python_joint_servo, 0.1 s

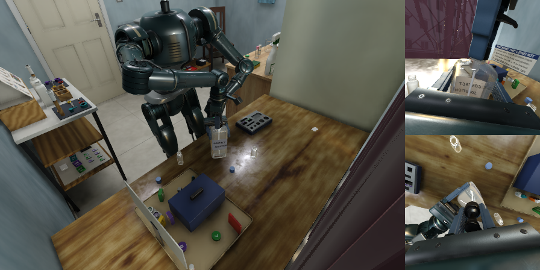R joints 93 33 -107 109 -93 74 51, 411 -107 197, 1 0 -100, 43 -90 1, 31. L joints 51 14 -115 92 -60 -61 -59, 421 -113 137, 76 -65 0, -65 -76 0, 75. Torso joints 453. Base. Camera 854 -678 744, -53 55 -65, 75 66 -5
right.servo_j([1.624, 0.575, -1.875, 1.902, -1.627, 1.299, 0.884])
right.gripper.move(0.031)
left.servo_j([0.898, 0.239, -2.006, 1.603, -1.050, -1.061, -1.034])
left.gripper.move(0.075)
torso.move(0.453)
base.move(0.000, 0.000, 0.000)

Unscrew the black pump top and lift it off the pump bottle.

right.servo_j([1.621, 0.570, -1.870, 1.892, -1.617, 1.306, 0.379])
right.gripper.move(0.026)
left.servo_j([0.900, 0.237, -2.007, 1.601, -1.049, -1.057, -1.038])
left.gripper.move(0.070)
